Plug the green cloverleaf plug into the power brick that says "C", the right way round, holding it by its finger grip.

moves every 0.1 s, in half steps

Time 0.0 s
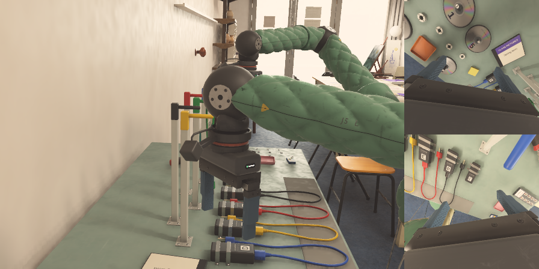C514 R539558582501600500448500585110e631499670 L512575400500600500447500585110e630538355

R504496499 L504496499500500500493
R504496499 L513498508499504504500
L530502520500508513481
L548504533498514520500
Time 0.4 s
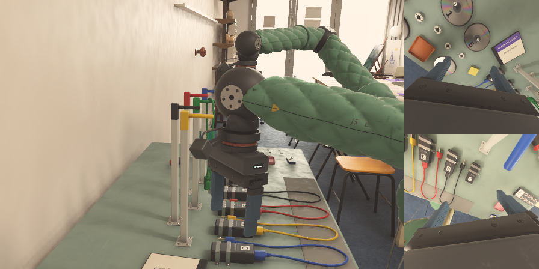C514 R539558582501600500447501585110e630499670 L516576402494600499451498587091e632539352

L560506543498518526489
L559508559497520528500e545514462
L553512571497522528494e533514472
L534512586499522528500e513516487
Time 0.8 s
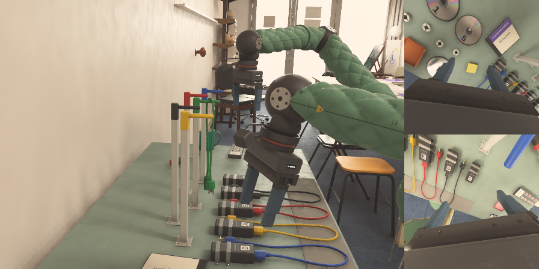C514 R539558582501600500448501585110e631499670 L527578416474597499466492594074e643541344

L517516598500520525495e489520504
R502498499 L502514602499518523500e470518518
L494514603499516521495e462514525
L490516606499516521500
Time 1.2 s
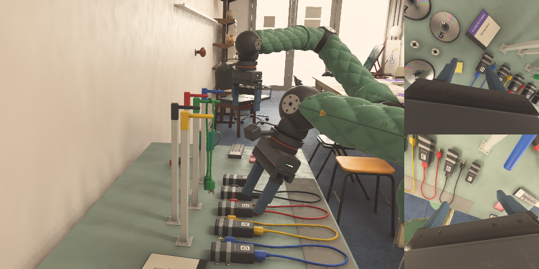C514 R539558582501600500447501585110e630499670 L527582437458591502480488597064e639544346

L488514605499516521496
L490514604499516521500
L490514606499516521495e449516542
L490512604499514521500e449512544
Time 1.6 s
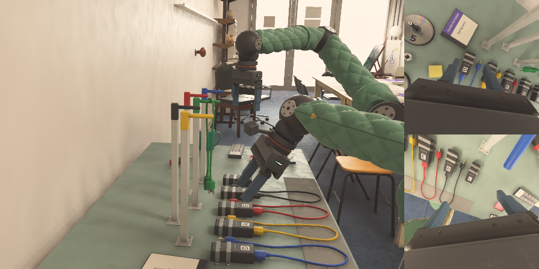C514 R539558582501600500447500585110e630499670 L524585459446584507493488599055e630546353

L489514609499516523496e447516549
L490514604499516521500e448520548
L492514604499516521495e448520553
L490512604499516521500
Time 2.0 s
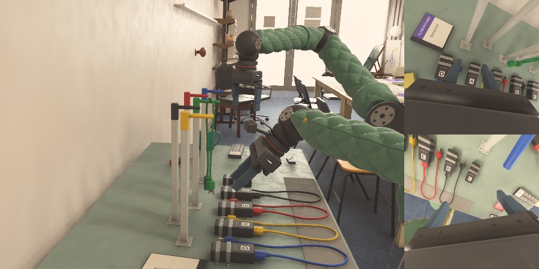C514 R539558582501600500447500585110e630499670 L522589482434574512506489599046e619549363

L490512604499516521495
L490512606499514521500e447524564
L493512607497514524496e448522567
L492512606497516524500e451526569
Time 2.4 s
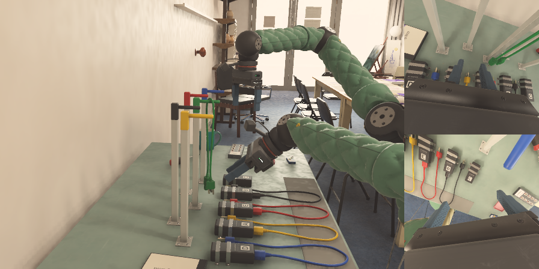C514 R539558582501600500447500585110e630499670 L519592502426565518516492598037e609553376

L492512604499516521492e453532568
L492512604499516521500e454534572
L492512606499516521500e457536573
L493512595498514520500e463534567
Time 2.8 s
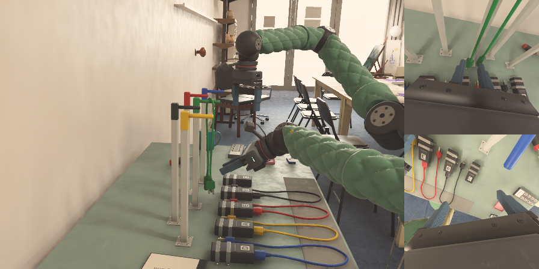C514 R539558582501600500447500585110e630498670 L517595527419552527530497595029e600558390

L496506579499512517500e471526558
L499502549499508511500
L501500523
hold
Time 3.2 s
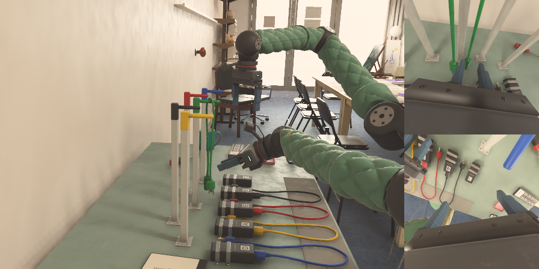C514 R539558582501600500447500585110e630499670 L516597536417547530534500594029e596561398

hold
hold
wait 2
L502496499
L504494499
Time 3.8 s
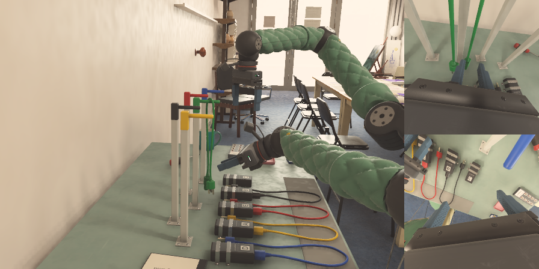C514 R539558582501600500447501585110e630499670 L516597536417547530534500594029e596562398

L506494498
hold
hold
L502496499
L500498500501500502500
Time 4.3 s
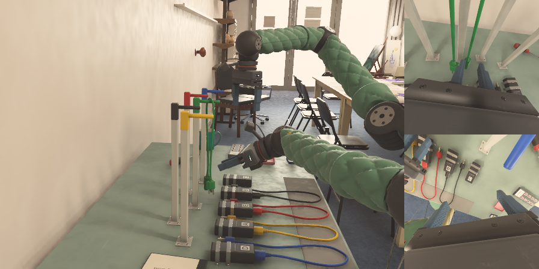C514 R539558582501600500447501585110e630499670 L516596536417547530534500594029e596561398

L492506501501500504500
L483516499502500506500
L473524500505502509500
L466530500505502509500e495542512
